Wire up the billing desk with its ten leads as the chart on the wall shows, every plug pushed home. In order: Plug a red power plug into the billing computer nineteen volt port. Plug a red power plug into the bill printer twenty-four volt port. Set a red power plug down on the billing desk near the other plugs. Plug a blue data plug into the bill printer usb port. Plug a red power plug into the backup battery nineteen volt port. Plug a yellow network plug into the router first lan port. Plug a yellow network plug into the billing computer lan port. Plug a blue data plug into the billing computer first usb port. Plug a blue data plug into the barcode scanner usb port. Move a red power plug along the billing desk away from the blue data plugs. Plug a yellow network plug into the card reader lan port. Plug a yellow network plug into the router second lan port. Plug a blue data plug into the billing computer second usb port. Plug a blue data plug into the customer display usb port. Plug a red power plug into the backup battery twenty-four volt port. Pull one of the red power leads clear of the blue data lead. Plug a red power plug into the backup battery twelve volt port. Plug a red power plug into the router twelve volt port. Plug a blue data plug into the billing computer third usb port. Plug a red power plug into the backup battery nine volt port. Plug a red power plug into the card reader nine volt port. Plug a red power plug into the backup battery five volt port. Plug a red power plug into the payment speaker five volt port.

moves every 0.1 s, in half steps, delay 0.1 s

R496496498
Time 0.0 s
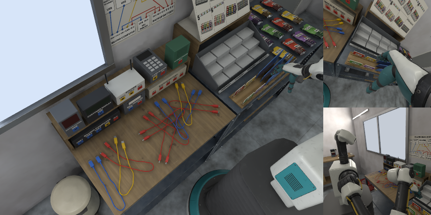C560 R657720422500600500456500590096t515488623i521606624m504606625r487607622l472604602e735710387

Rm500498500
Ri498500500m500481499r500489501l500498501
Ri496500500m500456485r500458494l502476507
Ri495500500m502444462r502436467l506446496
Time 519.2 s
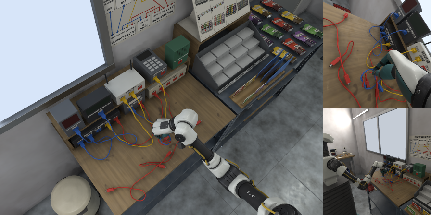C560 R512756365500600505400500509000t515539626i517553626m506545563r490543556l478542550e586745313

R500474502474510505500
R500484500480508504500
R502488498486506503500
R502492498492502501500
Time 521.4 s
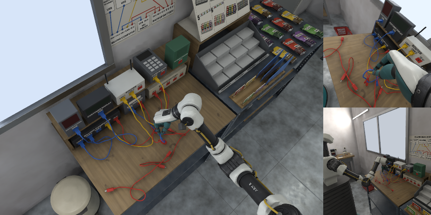C560 R511739363494597476403500524000t515539626i517553626m506545563r490543556l478542550e586735323

R500486496498502500500
R502490496
hold
hold
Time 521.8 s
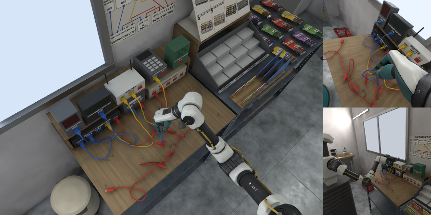C560 R511737363494597475403500525000t515539626i517553626m506545563r490543556l478542550e586734324

hold
hold
hold
hold
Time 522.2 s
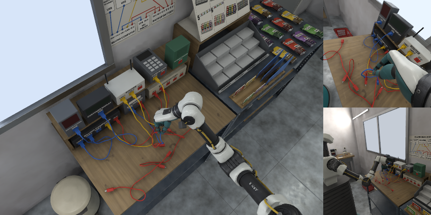C560 R511737363494597475403500525000t515539626i517553626m506545563r490543556l478542550e586734324

hold
hold
R500486496500502502500
R500476496
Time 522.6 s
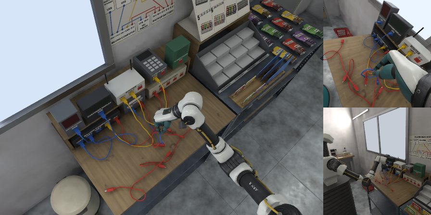C560 R511737363494597475403500525000t515539626i517553626m506545563r490543556l478542550e586734324

R500466496500504500500
R498458496
R495452492500504500500
R493448487500504500500
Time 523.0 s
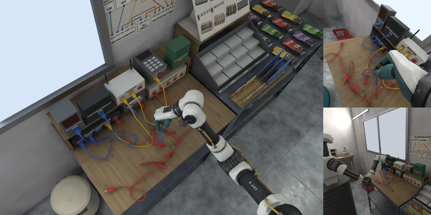C560 R511732362493597475404500527000t515539626i517553626m506545563r490543556l478542550e585732325

R490450477500504500500
R485456469500504500500
R480472462500504500500
R478486460500504500500
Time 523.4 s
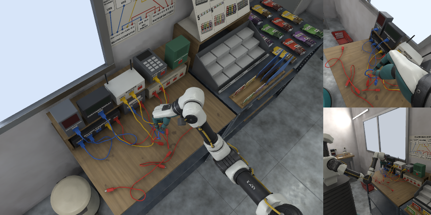C560 R508722358492596475405500530000t515539626i517553626m506545563r490543556l478542550e578731324

R480496462500504500500
R485500465
R489500475500502500500
R492498481
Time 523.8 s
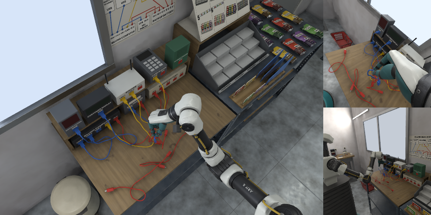C560 R505722351491596475405500533000t515539626i517553626m506545563r490543556l478542550e573733320

R495498488500502500500
R497498490
hold
hold
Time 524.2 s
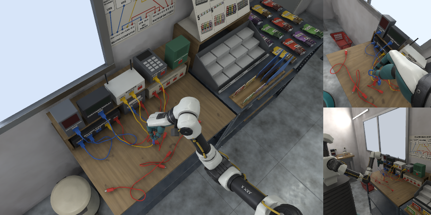C560 R504722349491596475406500534000t515539626i517553626m506545563r490543556l478542550e572734319

hold
hold
hold
hold
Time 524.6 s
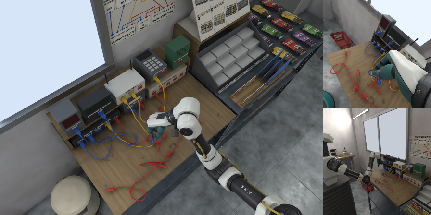C560 R504722349491596475406500534000t515539626i517553626m506545563r490543556l478542550e572734319

hold
R495498492498496500500
R487502489496490500500
R476508482494484501500
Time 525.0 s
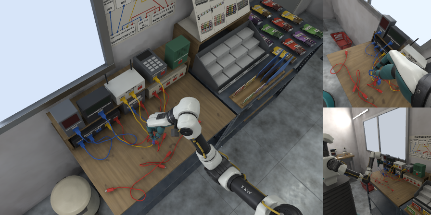C560 R503722349491596474405500532000t515539626i517553626m506545563r490543556l478542550e571734318

R467512475494482503500
R459518468492480503500
R452522467492478503500
R450528467492478503500
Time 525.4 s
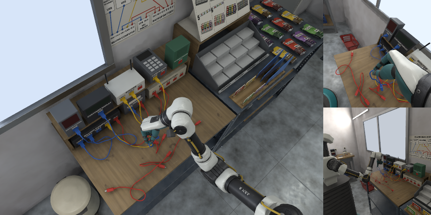C560 R496726344494595468402500519000t515539626i517553626m506545563r490543556l478542550e564734315

R452532467492478503500
R459534470492478501500
R463532475492480501500
R468526479492482501500
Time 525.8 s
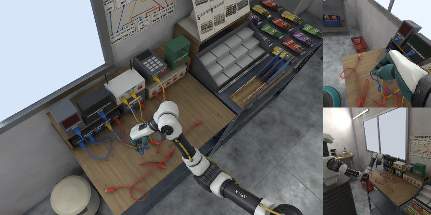C560 R487733338499593462400500503000t515539626i517553626m506545563r490543556l478542550e558733310

R474520482494484501500
R483514488496488500500
R489508491498492500500
R495502494498496500500
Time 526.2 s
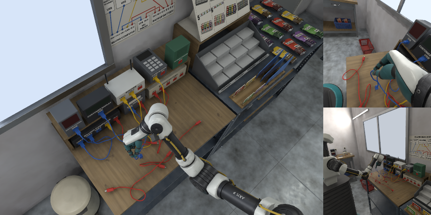C560 R482737335503591458400500493000t515539626i517553626m506545563r490543556l478542550e555731309

R497500494498496500500
hold
hold
hold
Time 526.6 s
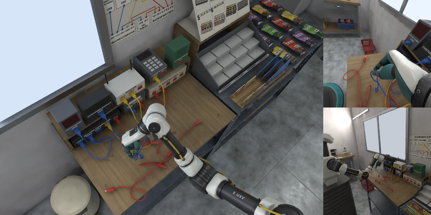C560 R482738335504590457400500491000t515539626i517553626m506545563r490543556l478542550e554731309

hold
hold
hold
hold
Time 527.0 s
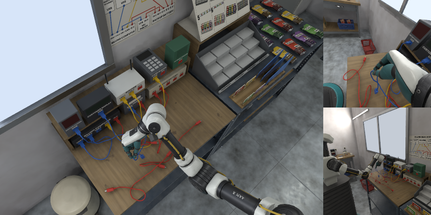C560 R482738334504590457400500491000t515539626i517553626m506545563r490543556l478542550e554731309

hold
hold
hold
R498504498502504500500
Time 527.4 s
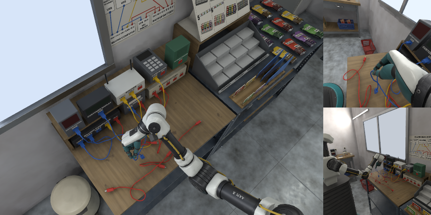C560 R482738334504590457400500491000t515539626i517553626m506545563r490543556l478542550e554731309

R496514496504506500500
R491526495506508499500
R485532493508510501500
R479540492508510501500
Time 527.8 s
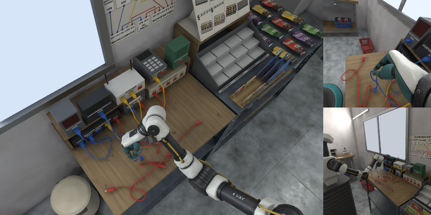C560 R481741335502591459400500494000t515539626i517553626m506545563r490543556l478542550e554732307

R475548488508510501500
R473550487508510499500
R470550485508512499500
R469548487508512499500
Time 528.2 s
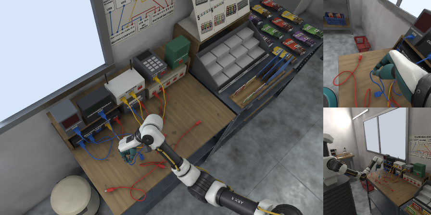C560 R475753333499593464400500503000t515539626i517553626m506545563r490543556l478542550e552737299

R471548487508510499500
R475544488508510499500
R479540488508510501500
R481534490506510501500
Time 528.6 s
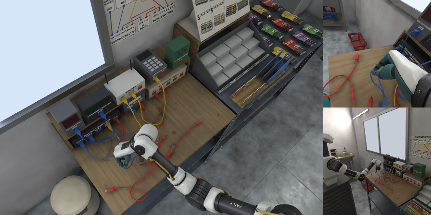C560 R469763331497595469401500510000t515539626i517553626m506545563r490543556l478542550e550739293

R485530489506508499500
R487520491506506499500
R493512493504506500500
R495506494504504500500
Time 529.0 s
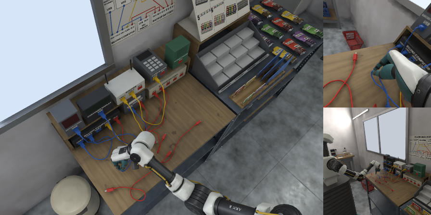C560 R466769330496596473401500515000t515539626i517553626m506545563r490543556l478542550e550740289

R498502496
R498500496
hold
hold
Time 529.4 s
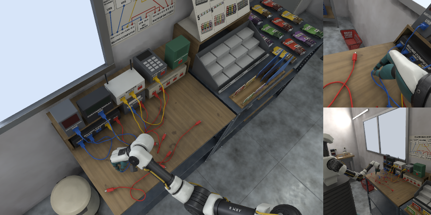C560 R465770330496597474401500516000t515539626i517553626m506545563r490543556l478542550e549740288

hold
hold
hold
hold
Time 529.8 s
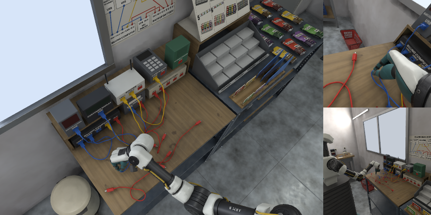C560 R465770330496597474401500516000t515539626i517553626m506545563r490543556l478542550e549740288

hold
hold
hold
hold
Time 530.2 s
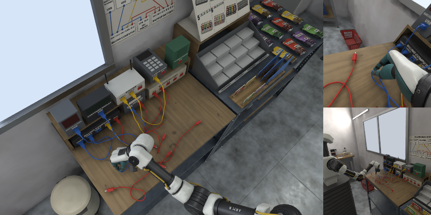C560 R465770330496597474401500516000t515539626i517553626m506545563r490543556l478542550e549740288

hold
hold
Rt502521492i503481492m500500501r500500501l500500501
Rt501507496i501495497m500499505r500499502l500499503
Rt500492498i499510499m500499506r500498506l501498507
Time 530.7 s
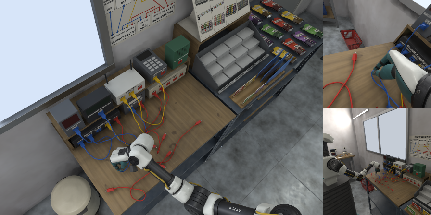C560 R465770330496597474401500516000t515539626i517553626m506545563r490543556l478542551e549740288

Rt500488499i498513500m500498508r500498509l501498507
Rt500487499i498515499m500498505
Rt500492500i499508500m500499504l500499502
Ri500502500m500500502l500500502
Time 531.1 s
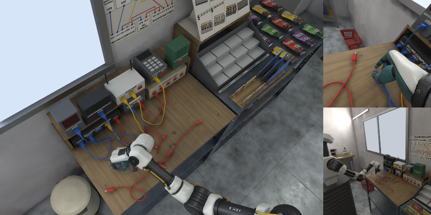C560 R465770329496597474401500516011t515528624i515566625m507542572r490540565l479539558e549740288

Rt500500501
Rt500501500m500501501
Rt500501500m500501501
R502488498
R502474498
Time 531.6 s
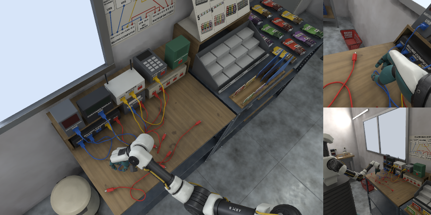C560 R465770329496597474401500516013t515527624i515567625m507543574r490540566l478539560e549740288

R502452498
R502436498
R520426502500502500500
R547426511500506500500
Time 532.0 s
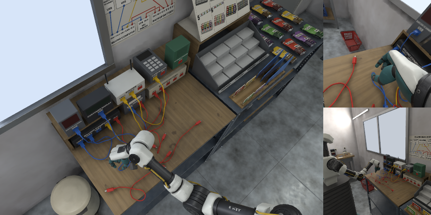C560 R466758330495597474401500517013t515527624i515567625m507543574r490540566l478539560e548738290

R574436519498510500500
R591444523496514500500
R599454528496520500500
R598462535496524500500
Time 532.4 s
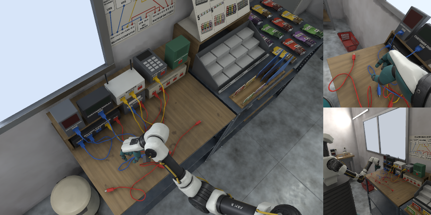C560 R483747335492596474404499527013t515527624i515567625m507543574r490540566l478539560e558744295

R599472543496526500500
R597482549494528503500
R595492551494528503500
R594496553494528503500
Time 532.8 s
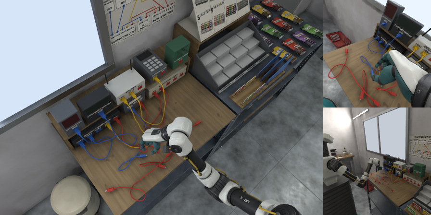C560 R503743345485595473411499545013t515527624i515567625m507543574r490540566l478539560e580747307

R587496552496528500500
R579496548496524500500
R566496540496518500500
R555496533498514502500
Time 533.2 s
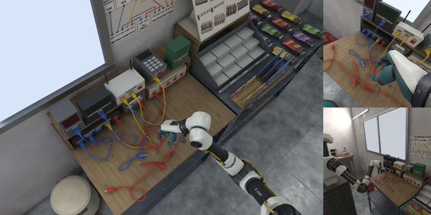C560 R517743355480594473419500559013t515527624i515567625m507543574r490540566l478539560e600744316

R543496524498510502500
R530496515500506500500
R517496510
R511498505500502500500
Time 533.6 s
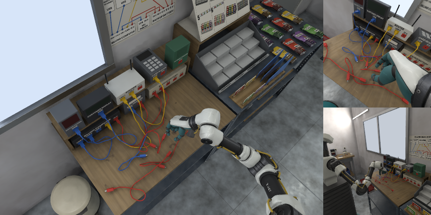C560 R525743360478594474423500563013t515527624i515567625m507543574r490540566l478539560e617736323

R506498503
hold
hold
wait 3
B498497504
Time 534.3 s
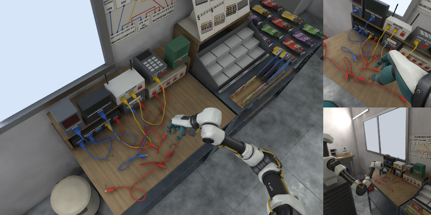C560 R526743361478594474423500564013t515527624i515567625m507543574r490540566l478539560e620734324

B495491511
B493486518
B490480524
B487475530
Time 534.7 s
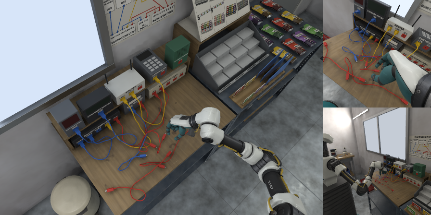C560 R525743361479594473421500561013t515527624i515567625m507543574r490540566l478539560e622733329

B485471536
B483467541
B482463544
B481462546
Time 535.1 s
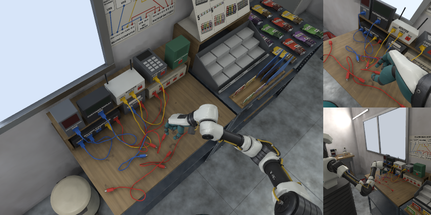C560 R523743361482594471415500553013t515527624i515567625m507543574r490540566l478539560e622733337

B480460548
B480459550
B481461548
B481462547
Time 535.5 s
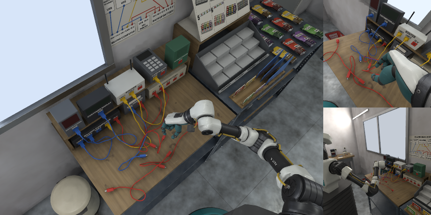C560 R521743361486594469409500541013t515527624i515567625m507543574r490540566l478539560e621733351

B482464544
B483466541
B485470537
B487475531
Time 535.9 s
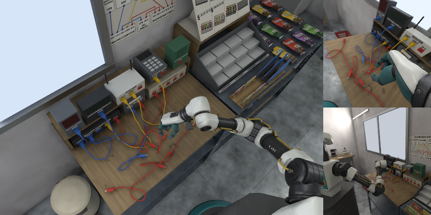C560 R518743361490594467404500529013t515527624i515567625m507543574r490540566l478539560e619734364

B490480525
B492485518
B495491511
hold
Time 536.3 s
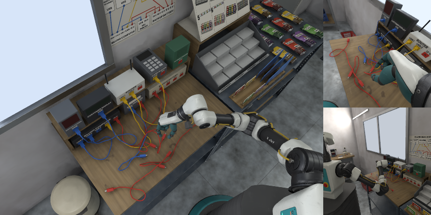C560 R516743360493594466402500521013t515527624i515567625m507543574r490540566l478539560e616734372

hold
R496494498t500498500i500501500
R493478507504496500500t500497500i500503500
R490462517508494499500
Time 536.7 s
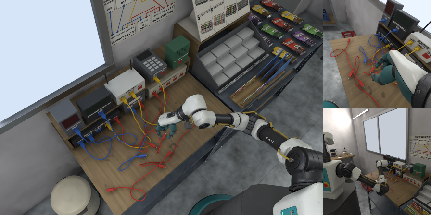C560 R516743360493594466402500520014t515527624i515567625m507543574r490540566l478539560e615733372

R484456522516488496500
R482460520524482496500
R479466516528476497500
R479470516532476497500
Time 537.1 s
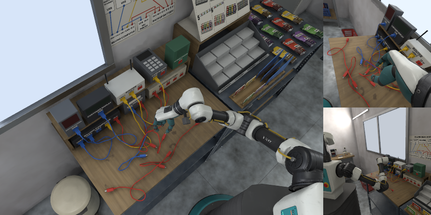C560 R512735365498598478400500510017t515524624i515569625m507544574r490540566l478539560e602733368

R482476518532476499500
R482480520532476501500
R484486520532474503500
R484490518532474503500
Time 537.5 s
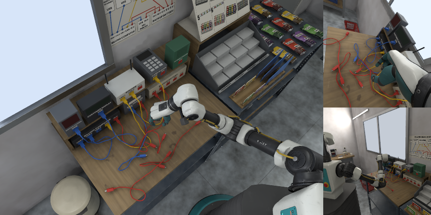C560 R508731370500600500400500493017t515524624i515569625m507544574r490540566l478539560e592733362

R486494517533474505500
R485496516533476507500
R487500515531476507500
R487504515531474509500
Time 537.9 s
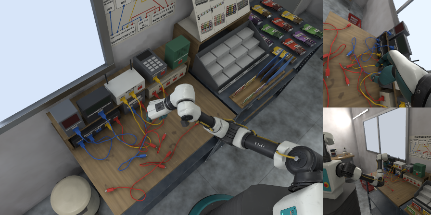C560 R504731375494597522403500475017t515524624i515569625m507544574r490540566l478539560e588735358

R489510513531474511500
R491514511529474511500
R493516511529476513500
R495520511530476515500
